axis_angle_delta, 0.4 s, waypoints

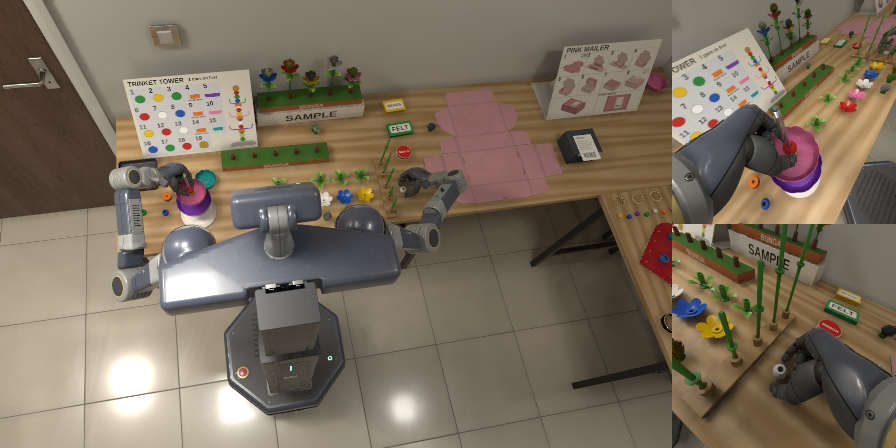R 421 -510 15, -11 41 -91, 97 26 0, 23, tips 15 20 124, 15 73 125, 6 43 74, -10 40 66, -21 39 60. L 429 249 192, -21 -37 -91, -87 50 0, 10, tips 16 -28 125, 15 -61 126, 7 -44 68, -10 -41 60, -22 -40 55. Base. Camera -390 35 1685, 38 -15 -91, -17 -98 8

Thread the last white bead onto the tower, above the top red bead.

right position: 0.0 0.1 -0.2; rotation: 0.68 -0.73 -0.08 0.2; gripper: 0.3; thumb: -0.1 0.7 0.0; index: 0.0 -0.7 0.0; middle: 0.0 0.0 -0.1; ring: 0.0 0.0 0.0; little: 0.0 0.0 0.0
left position: 0.0 0.0 0.0; rotation: -0.88 0.22 0.42 0.1; gripper: 1.6; thumb: 0.0 0.5 0.0; index: 0.0 -0.4 0.0; middle: 0.0 0.0 0.0; ring: 0.0 0.0 0.0; little: 0.1 -0.1 -0.1
